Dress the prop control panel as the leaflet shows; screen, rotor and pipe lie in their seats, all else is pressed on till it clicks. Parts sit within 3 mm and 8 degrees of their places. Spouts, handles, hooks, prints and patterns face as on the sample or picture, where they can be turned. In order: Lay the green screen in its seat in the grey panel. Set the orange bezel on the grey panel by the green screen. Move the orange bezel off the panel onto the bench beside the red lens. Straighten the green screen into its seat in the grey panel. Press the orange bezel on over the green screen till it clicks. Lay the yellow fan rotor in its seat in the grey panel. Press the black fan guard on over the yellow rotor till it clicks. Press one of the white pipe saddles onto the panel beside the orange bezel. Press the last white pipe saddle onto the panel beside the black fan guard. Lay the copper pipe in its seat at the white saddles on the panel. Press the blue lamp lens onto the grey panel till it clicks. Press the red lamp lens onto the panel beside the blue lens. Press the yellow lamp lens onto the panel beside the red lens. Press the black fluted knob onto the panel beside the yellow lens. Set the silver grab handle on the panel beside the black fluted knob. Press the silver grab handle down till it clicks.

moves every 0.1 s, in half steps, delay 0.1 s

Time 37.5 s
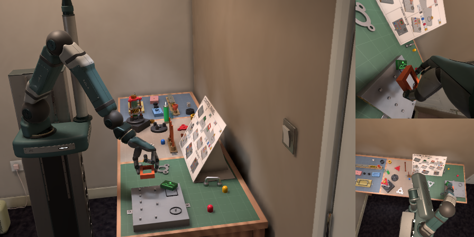C521 R462683590506590457599499511033t516513624i516577625m506545563e384562626

hold
hold
hold
hold
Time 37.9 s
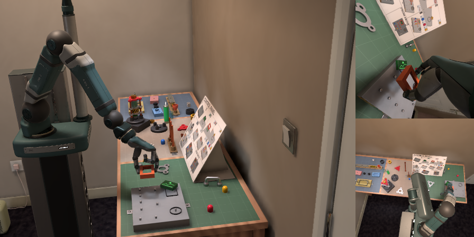C521 R462683590506590457599499511033t516513624i516577625m506545563e384562626

hold
R517502496
R539504493500498500500
R564508491
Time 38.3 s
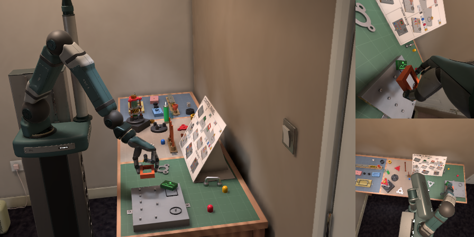C521 R463683590506590457599499511033t516513624i516577625m506545563e385562626

R579510491500496500500
R582518492
R574524494500496498500
R548532497
